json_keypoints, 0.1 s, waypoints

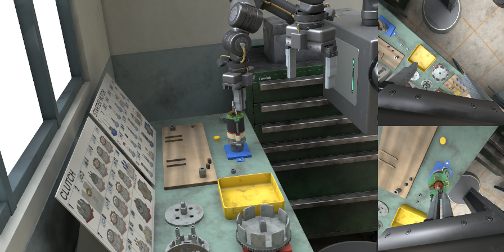R 435 -82 974, 0 0 -100, -71 -70 0, 7. L 320 270 1160, 0 0 -100, -47 88 0, 110. Base. Camera 637 1266 1490, -2 -92 -39, -99 6 -10
{"right": {"points": [435.5, -81.8, 1093.9, 445.1, -72.4, 973.9, 425.9, -91.2, 973.9]}, "left": {"points": [320.3, 270.7, 1280.1, 289.5, 327.8, 1160.0, 350.7, 213.1, 1160.1]}, "base": [0.0, 0.0, 0.000]}

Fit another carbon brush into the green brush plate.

{"right": {"points": [435.6, -81.9, 1087.7, 443.0, -74.8, 967.7, 428.7, -88.8, 967.7]}, "left": {"points": [319.2, 270.5, 1280.4, 288.7, 328.0, 1160.5, 349.7, 213.2, 1160.4]}, "base": [0.1, 0.0, 0.000]}
